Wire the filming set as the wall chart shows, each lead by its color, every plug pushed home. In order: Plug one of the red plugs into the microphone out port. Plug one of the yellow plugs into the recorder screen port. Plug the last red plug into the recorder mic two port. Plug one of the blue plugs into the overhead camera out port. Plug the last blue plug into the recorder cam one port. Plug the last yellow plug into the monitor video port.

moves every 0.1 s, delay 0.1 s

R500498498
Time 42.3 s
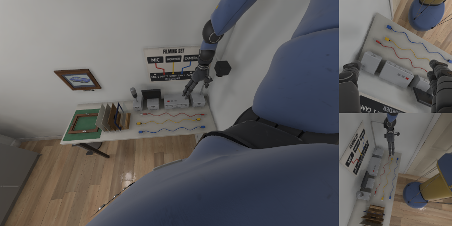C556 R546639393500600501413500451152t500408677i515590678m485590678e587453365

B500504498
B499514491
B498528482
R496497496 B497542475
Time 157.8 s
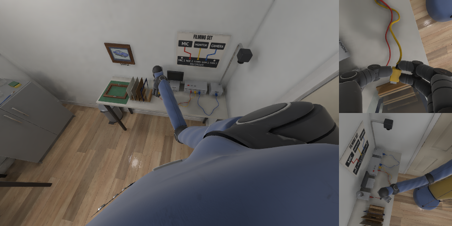C556 R478701442499600501437500423012t500482658i515515659m485518661e524672325

R527497503500520500500
R527502506500521500500
R525506509500521500500
R523510511500520500500
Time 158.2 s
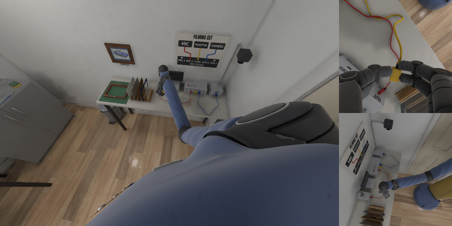C556 R489702445498600501416499445012t500482658i515515659m485518661e530673326

R522511513501519499500
R522511514501519499500
R523512514501520500500
R524512515501519500500
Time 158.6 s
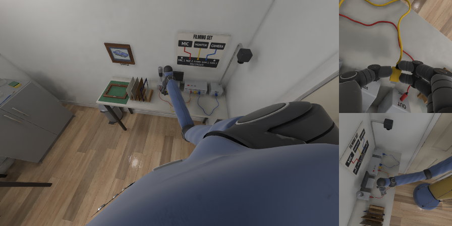C556 R498707451499600502404500471012t500482658i515515659m485518661e535672329

R523513515501517500500
R521513517501516500500
R518514517500514500500
R514513517501511500500
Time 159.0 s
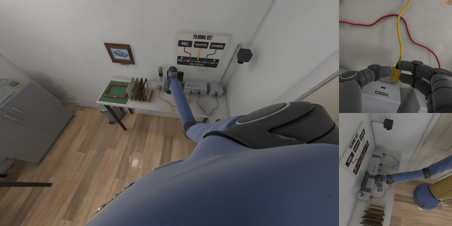C556 R506713458499600502400499492012t500482658i515515659m485518661e537671331

R509512516501506500500
R505510513
R502507510
R501504506
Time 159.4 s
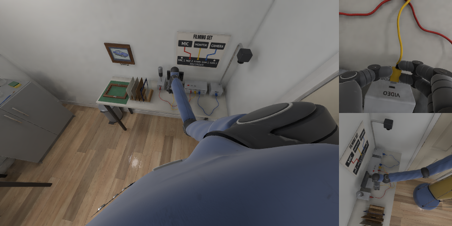C556 R510719465499600502400499500012t500482658i515515659m485518661e536668336

R500501503
hold
hold
hold
hold
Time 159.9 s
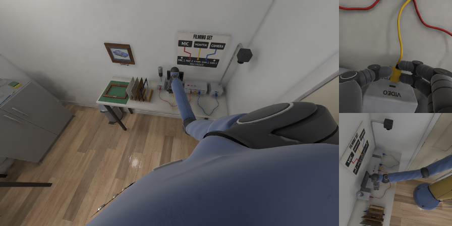C556 R510720466499600502400500500012t500482658i515515659m485518661e536668337

hold
R500498501502501500500
R500499503504501500500
R500499504
R500499503
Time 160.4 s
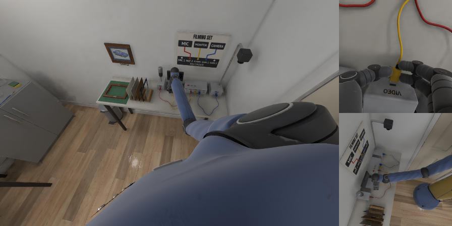C556 R510720467500600505400499500012t500482658i515515659m485518661e536668336

R500499503
R500501502
R500500501
R501500500
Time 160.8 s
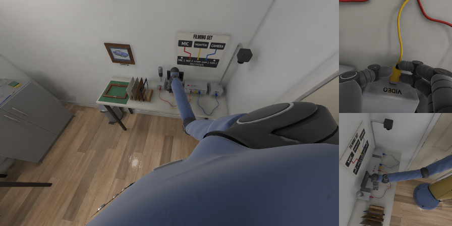C556 R510721469499600506400499500012t500482658i515515659m485518661e536668337

R501499500
R500499500
R500498500
hold
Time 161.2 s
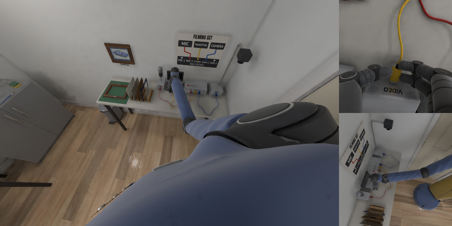C556 R510721469499600506400499500012t500482658i515515660m485519661e536667338

R500497500
hold
R500497500
hold
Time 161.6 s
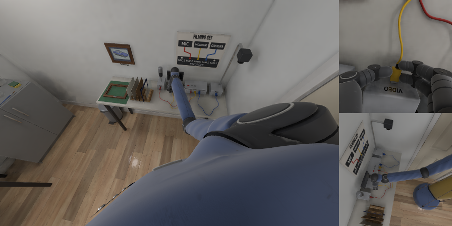C556 R510721470499600506400499500012t500482658i515515659m485519661e536667338

hold
R499497500499500501500
R499496500498501501500
R500496503498501500500
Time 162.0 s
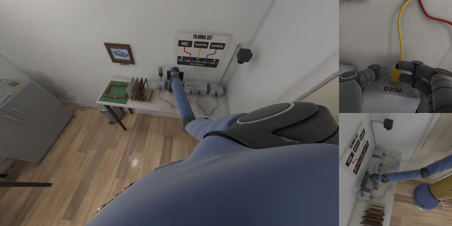C556 R510721470499600504400499501012t500482658i515515659m485519661e535667339

R501497506
R501497507
R501497507
hold
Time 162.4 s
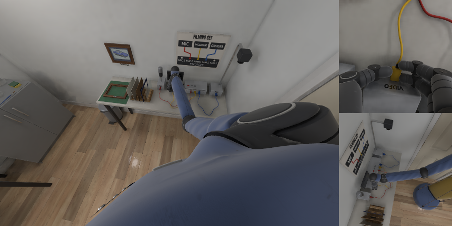C556 R511720472499600503400499501012t500482658i515515659m485519661e535665342

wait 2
R500497501
R500497500
R500497499
R499497498
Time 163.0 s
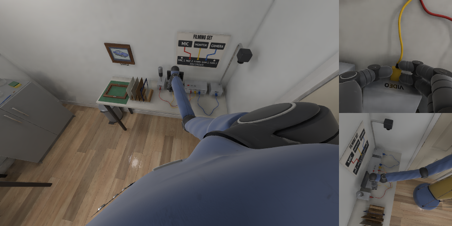C556 R511720472499600503400499501012t500482658i515515659m485519661e535665341

hold
hold
Rt500507496i500496498m500492496
Rt500500498i500502499m500499497
Rt500492502i500510501m500506499
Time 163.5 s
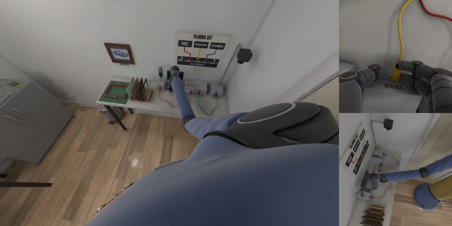C556 R511720471499600503400499501012t500482658i515515659m485519661e535665341

R500498498t500490500i500512501m500509499
Rt500490500i500511501m500509500
Ri500505500m500505500
Rt500498500
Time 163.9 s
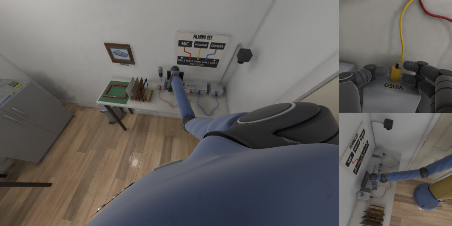C556 R511720471499600503400499501031t500473659i515526660m485526660e535665341

hold
hold
hold
R500494499
R500489499
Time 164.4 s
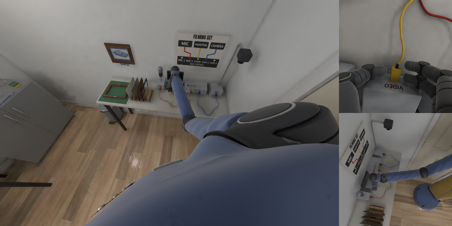C556 R511720471499600503400499501035t500471659i515527660m485528660e535665341

R499480498501500501500
R499470495503500501500
R499463490506501502500
R498461484509502502500
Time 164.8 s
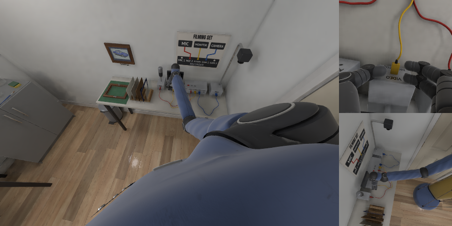C556 R510711470498600506400498501035t500471659i515527660m485528660e536666340

R497462479511502503500
R497464477512502503500e508515472
R497465476512502503500e509515471
R497465476513502503500e509514470
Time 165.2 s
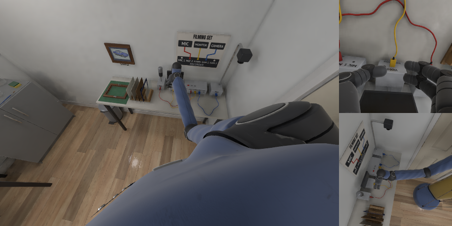C556 R509694462494597525400492504035t500471659i515527660m485528660e540674326

R497466476513501503500e509513471
R497466476512501502500e510511474
R497469478510501502500e510508479
R497472481508501501500e509505485
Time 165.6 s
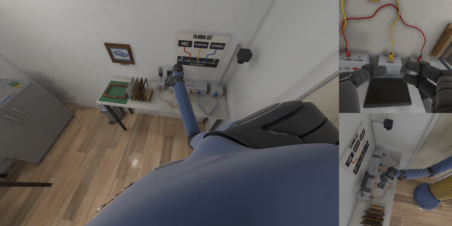C556 R508682454491591540401489504035t500471659i515527660m485528660e544678316

R497479486505500501500e506503491
R498485490503500501500e504502496
R499491494e500501499
Re498500500
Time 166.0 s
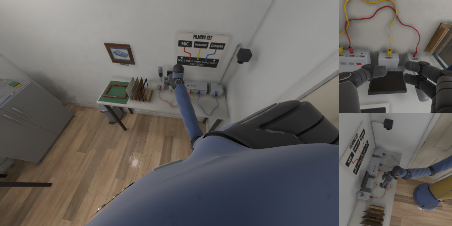C556 R507675449490588546401487503035t500471659i515527660m485528660e548680312

R499497498
hold
hold
hold
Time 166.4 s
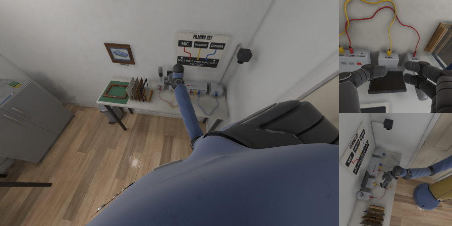C556 R507674449490588546401487503035t500471659i515527660m485528660e548680312

hold
hold
hold
hold
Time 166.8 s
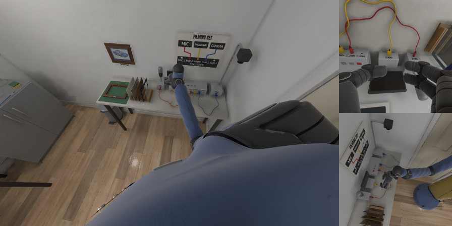C556 R507674449490588546401487503035t500471659i515527660m485528660e548680312

done
